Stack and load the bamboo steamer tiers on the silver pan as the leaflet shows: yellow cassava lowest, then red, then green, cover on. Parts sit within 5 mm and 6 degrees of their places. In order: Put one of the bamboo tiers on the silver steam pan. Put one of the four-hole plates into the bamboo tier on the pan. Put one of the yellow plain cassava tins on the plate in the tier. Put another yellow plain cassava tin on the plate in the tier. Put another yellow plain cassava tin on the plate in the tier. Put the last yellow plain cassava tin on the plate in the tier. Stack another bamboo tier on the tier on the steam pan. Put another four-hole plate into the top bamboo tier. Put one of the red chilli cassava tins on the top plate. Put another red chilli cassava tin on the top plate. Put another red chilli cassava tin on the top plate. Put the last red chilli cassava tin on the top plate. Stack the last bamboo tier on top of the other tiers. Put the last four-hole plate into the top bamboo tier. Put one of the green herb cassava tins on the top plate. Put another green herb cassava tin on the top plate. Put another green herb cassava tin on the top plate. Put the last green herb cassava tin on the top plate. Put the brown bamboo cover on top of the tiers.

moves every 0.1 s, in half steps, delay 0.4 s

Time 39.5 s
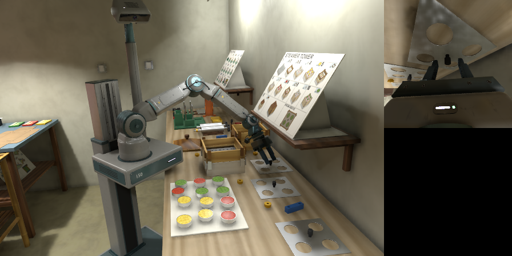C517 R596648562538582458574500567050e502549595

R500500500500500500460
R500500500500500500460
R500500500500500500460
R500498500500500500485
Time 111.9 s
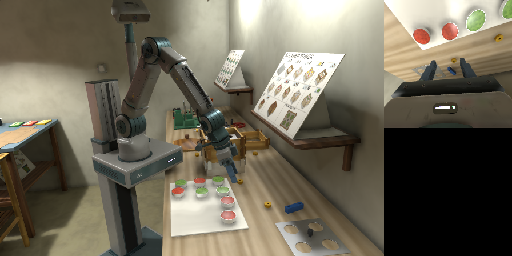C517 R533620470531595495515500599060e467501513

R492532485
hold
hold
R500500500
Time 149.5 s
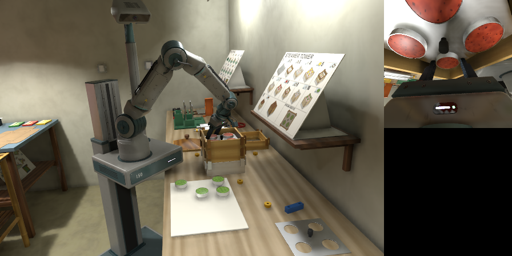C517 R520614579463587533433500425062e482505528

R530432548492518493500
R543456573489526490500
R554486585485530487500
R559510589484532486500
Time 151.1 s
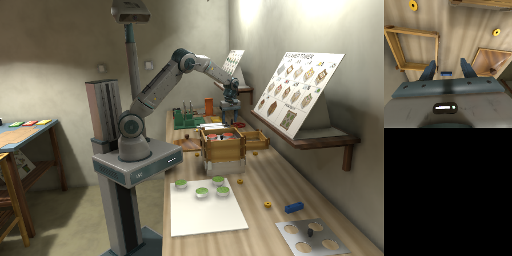C517 R554612629497599510402499482062e495520574

R509540511497506497500
R502520501
hold
R500500500
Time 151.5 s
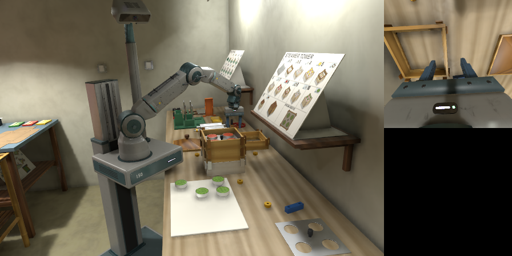C517 R561626641499600500400499496062e500535588

hold
hold
hold
hold
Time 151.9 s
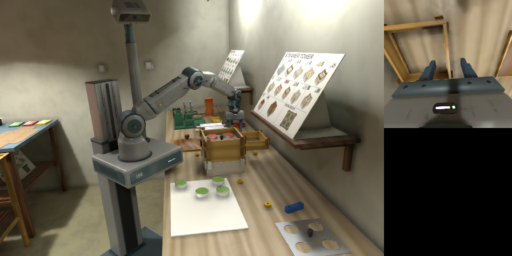C517 R561630641501600499400501498062e500536588

R501510498502498501479
R501524498
R501542498
R500554500499500502500e506528513
R498558499
R500552500
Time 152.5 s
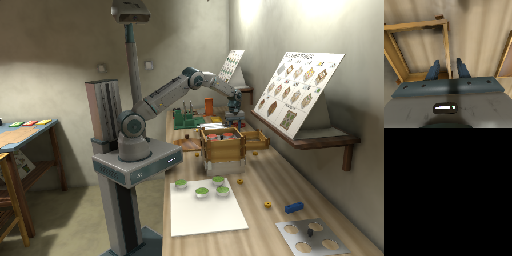C517 R562632641500600500400500497041e501537588

R500538500
R500524500
R500510500
hold
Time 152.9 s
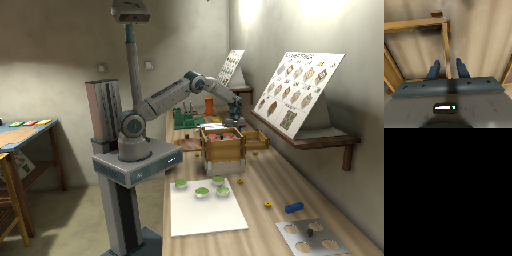C517 R561643641499600500400499497041e503543590

hold
hold
R500500500500500500460
hold
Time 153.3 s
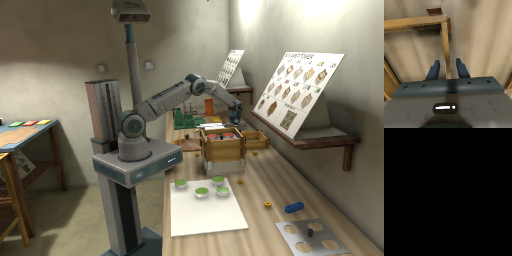C517 R562646641499600500400499497041e503545591

hold
hold
R498498499
R498484499
R498466499
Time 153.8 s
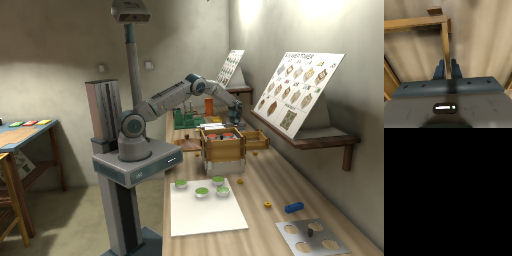C517 R562646641499600500400499497009e503545591

R497436501
R489410503501504498500
R473394506501508498500
R457392509501510498500
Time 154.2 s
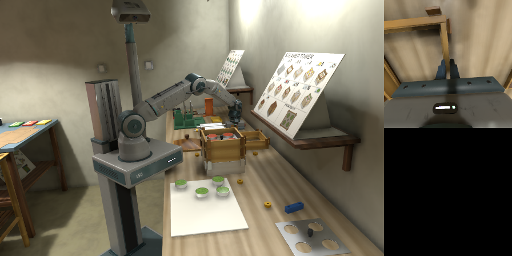C517 R561644641499600500400499497009e503544590

R441398512501512498500
R429406512500516500500
R418414513498522499500
R411420513498526499500
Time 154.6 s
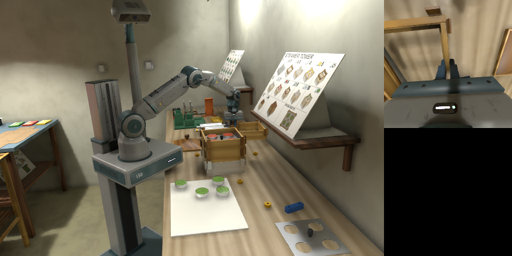C517 R557624642499600500400499502009e497531588

R406426511500528500500
R403432506500530500500
R403440499500536500500
R405446494498538499500
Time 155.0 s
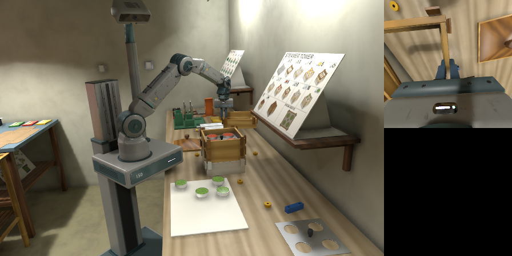C517 R541607645499600500401499517009e484515586

R416452487498540499500
R429460478498540499500
R443468468500540500500
R456474462500540500500
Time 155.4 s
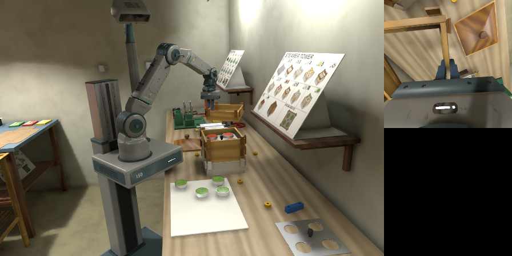C517 R521594646499600500409499540009e469503582

R472478453498540499500
R484484446498540499500
R498488436498540499500
R511492428498538499500
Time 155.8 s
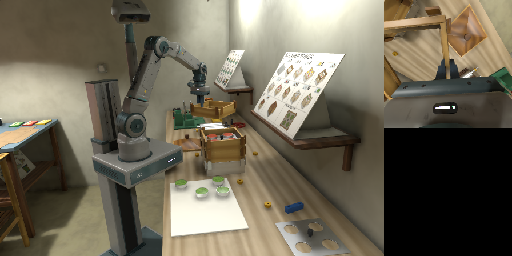C517 R509587640499600501424499565009e458495576

R527496420498540499500
R539500414498540499500
R553504406498538499500
R560508402498536499500
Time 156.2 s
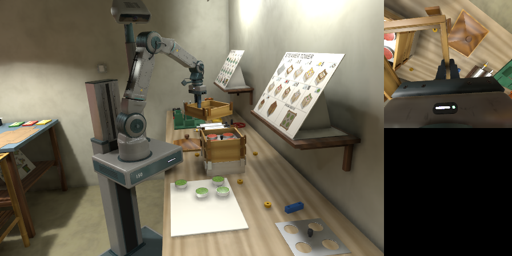C517 R507585628499600501446499584009e452491569

R566512404498534499500
R566516410498532499500e523506495
R561520423498526499500
R550522439498520499500
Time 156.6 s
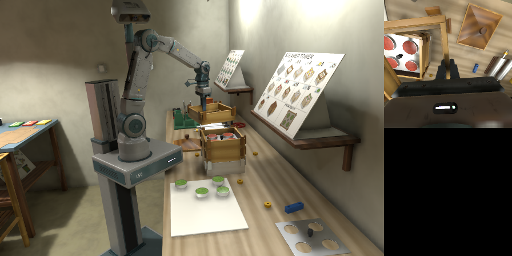C517 R517586609499600501470499595009e452489564

R532522462
R515522482499506497500
R504514495
hold
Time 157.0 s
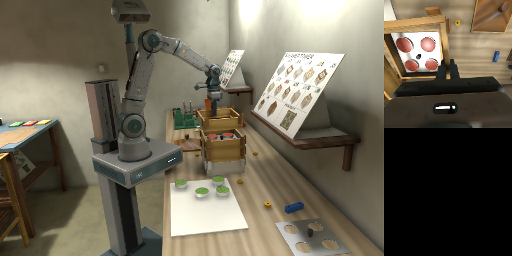C517 R529590593499600501489499599009e457491562

hold
R498498499496500501500
hold
hold
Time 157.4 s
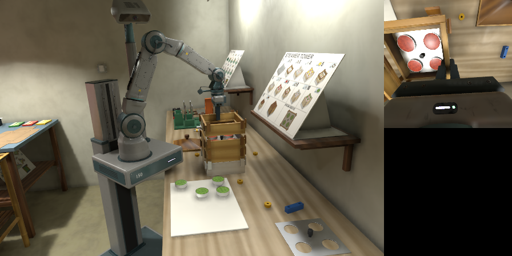C517 R531594591500600501492499600009e459492563

R500498500
hold
hold
R501508498
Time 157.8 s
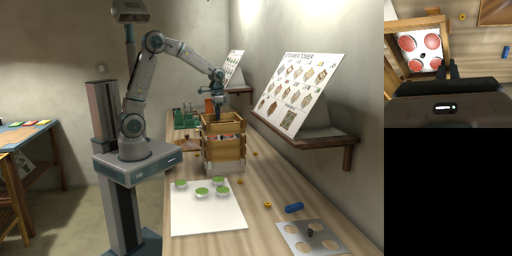C517 R531594591500600500492500600009e459492563

R501520498
R501528498
R498526499
R498522499
R500516500
hold
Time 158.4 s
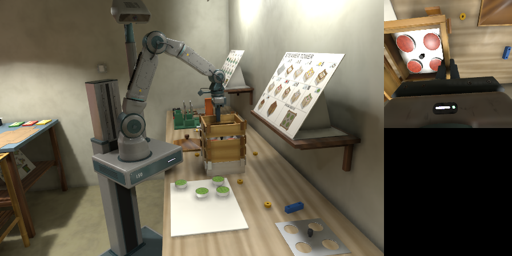C517 R531597591500600500492500600009e461493564

R500502500
hold
hold
R498502499502500501525
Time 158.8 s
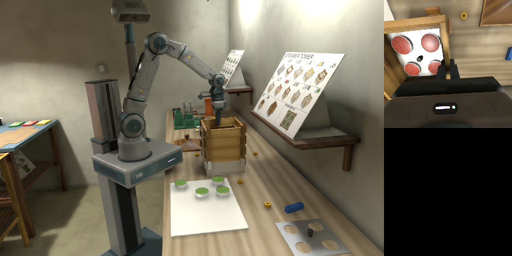C517 R531601591500600499492501600009e462493564

hold
hold
R500498500
hold
hold
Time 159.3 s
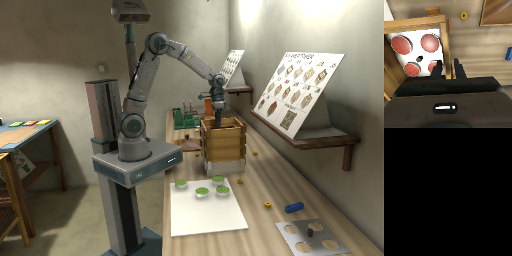C517 R531601591500600500492500600034e462493564

hold
R500484500
R501464498
R503438491
R509426480501502498500
R523432449500504494500
R539450416501506490500
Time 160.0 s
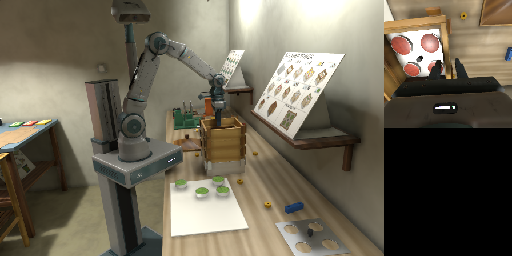C517 R531599591500600500492500600034e461493563

R546472395500508487500
R547484389501510485500
R543494390501508485500
R542500387501508485500
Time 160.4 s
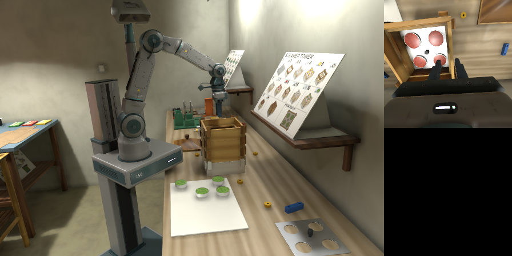C517 R534586584503600500494500600034e456490558

R540504385498508487500
R538508386498510487500
R536510386499510485500
R532514384499508485500e519506481
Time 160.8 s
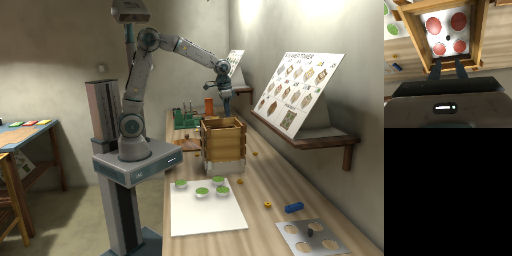C517 R543583561513599501500499600034e455489553

R530516384498508487500
R530520386498508487500
R526522384498508487500
R524522384499508485500
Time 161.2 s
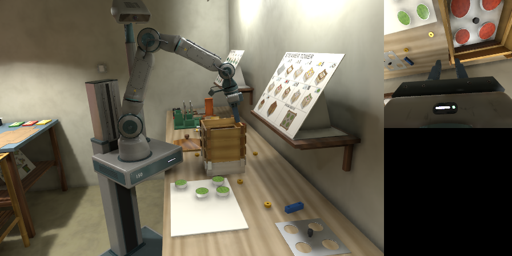C517 R551584538522598499506500600034e459490548

R523526386498508487500
R522530385498508487500
R519532386498508487500
R519532386498508487500
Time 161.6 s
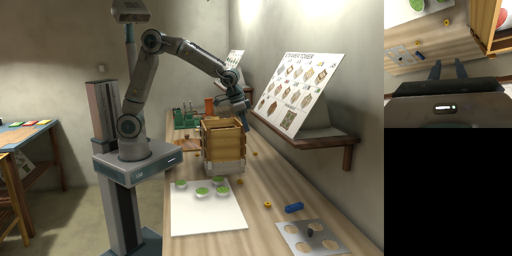C517 R556589514530595497511500599034e465493541

R518536388498508487500
R518540388496508488500
R518542390496508488500
R519546392497508489500
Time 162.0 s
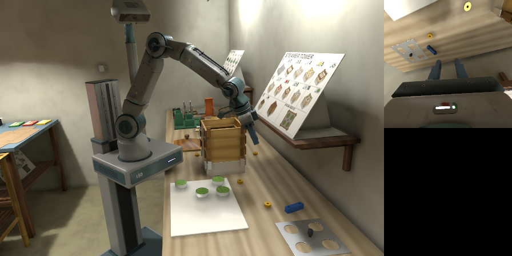C517 R560595491539592494517499599034e472498531

R521550393497506489500
R522556396497506489500
R525560401497506489500e527564427
R527566406497506491500
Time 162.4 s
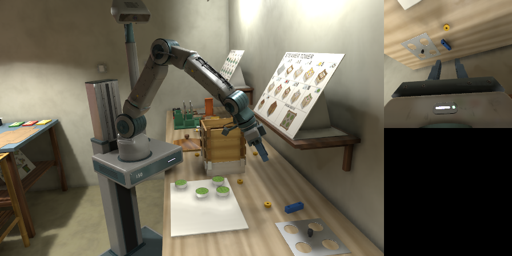C517 R564603468546588490522500598034e477505516

R535572415498506493500
R540578425498504493500
R543578441498502493500
R542574457497502495500
